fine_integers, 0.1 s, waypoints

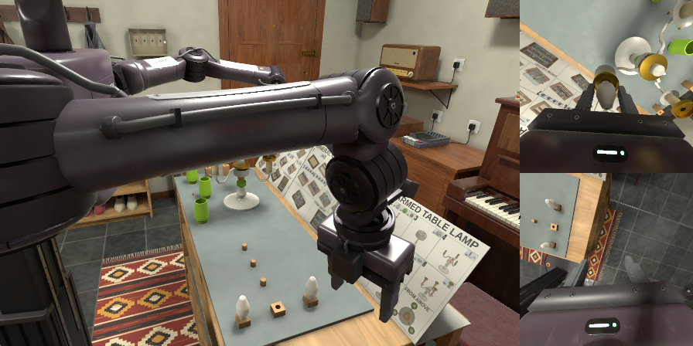R 530 -360 370, 18 11 -98, 53 -85 0, 68. L 572 490 281, -2 3 -100, -70 71 3, 43. Base. Camera 325 -672 714, 16 90 -41, 99 -17 1
53040,-36045,36992,-29482,-8481,-3160,6796,57200,49041,28081,11837,-29040,-489,4276,0,0,0

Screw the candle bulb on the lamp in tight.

53038,-36079,36991,-29458,-8647,-3131,6796,57196,49059,28107,23057,-21367,-488,4276,-9,-51,-3
